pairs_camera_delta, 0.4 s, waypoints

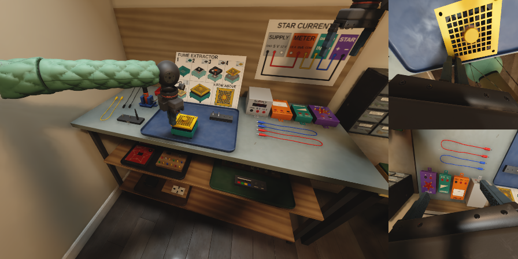R 514 -274 528, 0 79 62, -99 7 -8, 110. L -96 -34 656, 0 79 62, 72 43 -54, 7. Camera 1260, 0 -78 -62

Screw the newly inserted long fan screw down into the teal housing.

R: position x=+0 y=+0 z=+0 | L: position x=+0 y=+0 z=+0 rotation rx=+0.4 ry=+0.9 rz=+0.6 grip=+15
